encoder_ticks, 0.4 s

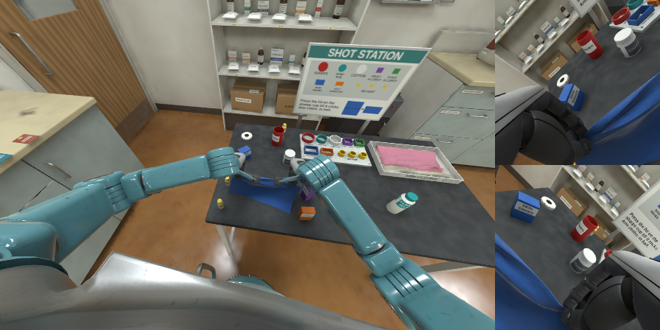R joints 32 12 -43 106 4 -89 41, 483 -68 104, 0 0 -100, 100 8 0, 0, tips 16 36 124, 21 50 125, 4 46 125. L joints 46 32 -64 114 16 -89 70, 465 125 104, 0 0 -100, -100 -8 0, 2, tips 16 -43 122, 21 -58 125, 5 -62 124. Torso joints 359. Base. Camera 125 17 609, 61 14 -78, 22 -98 0
2410,2190,1558,3257,2096,1040,2510,0,16,36,124,21,50,125,4,46,125,2572,2416,1317,3346,2231,1036,2843,2,16,-43,122,21,-58,125,5,-62,124,359,0,0,2048

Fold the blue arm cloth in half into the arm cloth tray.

2463,2188,1564,3302,2133,956,2513,0,16,45,121,21,45,123,5,43,124,2611,2413,1353,3393,2281,962,2828,0,16,-46,121,21,-54,123,5,-62,124,358,0,0,2048
